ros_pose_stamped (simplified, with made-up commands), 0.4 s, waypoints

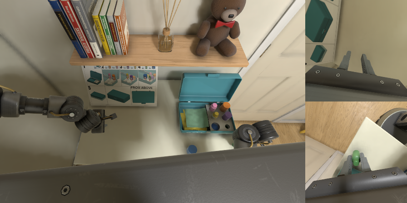R 255 -474 844, 0 0 -100, -61 79 0, 24. L 436 221 885, 37 -4 -93, -93 7 -37, 32. Base. Head -6 60. Camera 117 -6 1619, 49 -5 -87, -10 -99 0
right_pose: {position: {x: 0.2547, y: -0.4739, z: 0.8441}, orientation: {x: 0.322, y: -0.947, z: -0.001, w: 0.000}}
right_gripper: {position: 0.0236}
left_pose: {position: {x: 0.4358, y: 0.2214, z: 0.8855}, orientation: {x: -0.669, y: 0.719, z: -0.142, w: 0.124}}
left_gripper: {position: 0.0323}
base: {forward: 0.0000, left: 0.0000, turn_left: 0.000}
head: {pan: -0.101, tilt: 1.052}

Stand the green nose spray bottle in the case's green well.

right_pose: {position: {x: 0.2864, y: -0.4714, z: 0.8947}, orientation: {x: 0.360, y: -0.933, z: -0.002, w: -0.001}}
right_gripper: {position: 0.0157}
left_pose: {position: {x: 0.4355, y: 0.2212, z: 0.8857}, orientation: {x: -0.669, y: 0.719, z: -0.142, w: 0.124}}
base: {forward: 0.0001, left: 0.0000, turn_left: 0.000}
